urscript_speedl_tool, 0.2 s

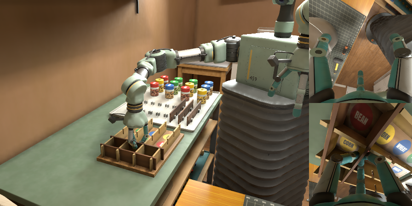R -73 542 905, 1 100 -1, 41 0 91, 0, tips 0 -11 145, 4 4 145, -5 4 144. L 399 266 676, 0 100 0, -53 0 85, 142, tips 0 82 147, 71 -41 147, -71 -41 147. Base. Camera 594, 0 37 93, 100 0 0

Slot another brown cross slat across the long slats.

speedl(in_tool([-0.001, 0.001, -0.007, 0.00, 0.00, 0.00]), a=5) # right
rq_move(255) # right
set_thumb([0.000, -0.118, 0.075]) # right
set_index([0.132, 0.083, 0.127]) # right
set_middle([-0.129, 0.078, 0.119]) # right
speedl(in_tool([-0.002, 0.000, 0.000, 0.00, 0.00, 0.00]), a=5) # left
rq_move(0) # left
set_thumb([0.000, 0.000, 0.000]) # left
set_index([0.000, 0.000, 0.000]) # left
set_middle([0.000, 0.000, 0.000]) # left
set_base([0.000, 0.000, 0.00])
